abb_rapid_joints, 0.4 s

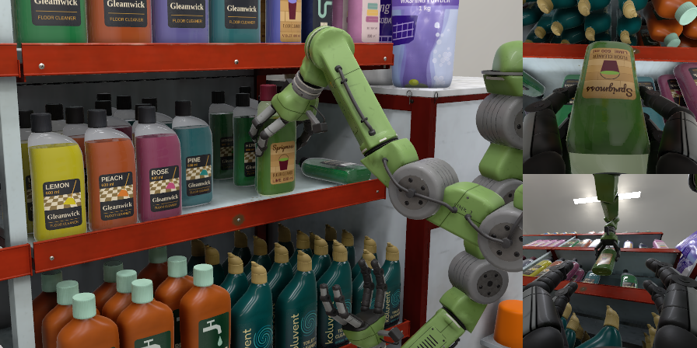R joints -20 6 -5 48 -56 151 -32, 410 -105 1008, 30 0 95, -65 -73 21, 104, tips 18 -60 147, 18 60 147, -18 60 147, -18 -60 147. L joints -31 30 67 50 137 137 31, 574 -149 1281, 45 -46 -77, 71 71 -1, 79, tips 19 46 146, 18 -49 146, -18 -33 145, -18 32 146. Torso joints 743. Camera 448 1215 1482, 11 -98 -19, -99 -11 0
T_ROB_R: MoveAbsJ [-20.2,6.5,-5.0,48.0,-56.1,150.6,-32.4], vmax, fine, tool0;
T_ROB_R: g_MoveTo 103.6;
T_ROB_R: Set_thumb [18.4,-60.0,146.7];
T_ROB_R: Set_index [18.4,59.6,146.7];
T_ROB_R: Set_middle [-18.4,60.1,146.6];
T_ROB_R: Set_ring [-18.4,-59.7,146.7];
T_ROB_L: MoveAbsJ [-31.5,29.6,67.1,50.3,137.5,137.2,30.6], vmax, fine, tool0;
T_ROB_L: g_MoveTo 78.9;
T_ROB_L: Set_thumb [18.9,46.0,146.3];
T_ROB_L: Set_index [18.4,-48.9,146.3];
T_ROB_L: Set_middle [-18.4,-33.4,145.3];
T_ROB_L: Set_ring [-18.4,31.7,145.6];
Set_torso [743.4];

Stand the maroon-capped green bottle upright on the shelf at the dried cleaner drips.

T_ROB_R: MoveAbsJ [-20.6,6.4,-5.0,48.2,-56.0,150.6,-32.7], vmax, fine, tool0;
T_ROB_R: g_MoveTo 103.9;
T_ROB_R: Set_thumb [18.3,-59.6,146.7];
T_ROB_R: Set_index [18.4,59.5,146.7];
T_ROB_R: Set_middle [-18.4,60.0,146.5];
T_ROB_R: Set_ring [-18.4,-59.5,146.6];
T_ROB_L: MoveAbsJ [-31.4,29.7,67.3,50.1,137.3,137.5,30.4], vmax, fine, tool0;
T_ROB_L: g_MoveTo 63.6;
T_ROB_L: Set_thumb [18.4,8.3,137.7];
T_ROB_L: Set_index [19.4,4.2,131.3];
T_ROB_L: Set_middle [-18.4,10.6,127.3];
T_ROB_L: Set_ring [-18.4,-11.4,126.9];
